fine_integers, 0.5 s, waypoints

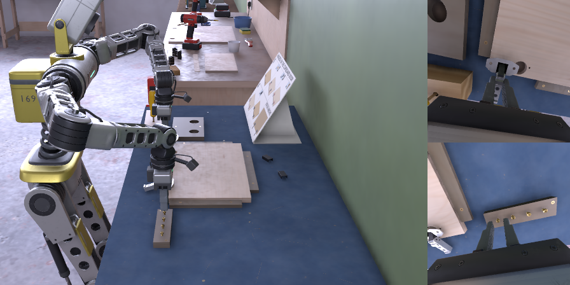R 346 -315 905, 0 0 -100, -2 -100 0, 22. L 329 173 921, 0 0 -100, -3 -100 0, 15. Base. Camera 419 -1593 1647, 5 92 -40, 100 -5 1
34600,-31466,90520,31389,-376,-8,2181,32944,17320,92095,-31387,395,-7,1517,0,0,0

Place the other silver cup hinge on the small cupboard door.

34616,-31500,90488,31394,-374,-14,2181,32839,12553,90580,-31416,407,-30,8,-3,-5,-2
